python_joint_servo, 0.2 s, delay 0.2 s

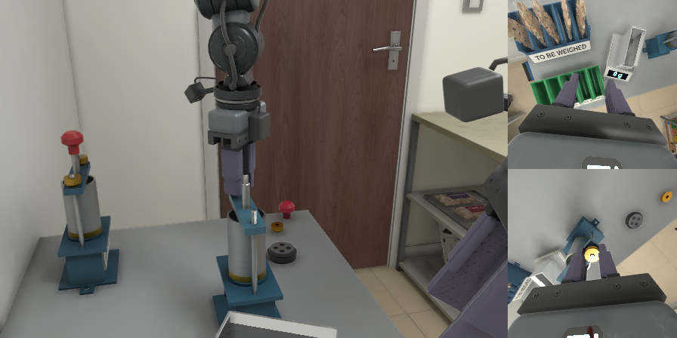R joints 79 19 -103 88 -73 -10 18, 466 -78 211, 0 0 -100, -64 -77 0, 26. L joints 47 91 -72 127 -41 -17 -88, 392 370 284, 41 -19 -89, -42 -91 0, 50. Torso joints 558. Camera 588 614 496, -19 -92 -35, -98 21 -1
right.servo_j([1.386, 0.332, -1.800, 1.536, -1.278, -0.167, 0.321])
right.gripper.move(0.026)
left.servo_j([0.828, 1.593, -1.264, 2.224, -0.723, -0.290, -1.541])
left.gripper.move(0.050)
torso.move(0.558)

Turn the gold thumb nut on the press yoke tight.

right.servo_j([1.386, 0.335, -1.803, 1.538, -1.267, -0.166, 1.205])
right.gripper.move(0.020)
left.servo_j([0.826, 1.592, -1.266, 2.222, -0.719, -0.290, -1.544])
torso.move(0.559)
